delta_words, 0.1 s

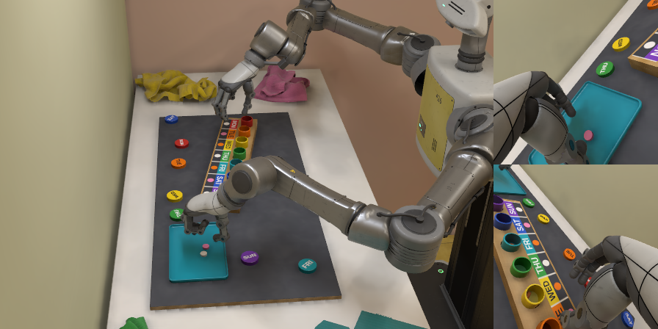R -31 891 1652, -5 100 -2, -88 -5 -48, 49, tips 13 18 134, 25 83 135, 7 83 135, -11 43 71. L -94 963 1195, -5 100 2, 94 5 -34, 24, tips 15 -22 122, 17 -77 124, 7 -47 80, -11 -43 72. Base. Camera 1015, 0 54 84, 100 0 0

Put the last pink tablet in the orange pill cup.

R left 1 tipaway 0 close 1t500500500i500500500m501500500r500500500 L down 1 close 2t501499500i500502499m499500500r500500500 B500500500
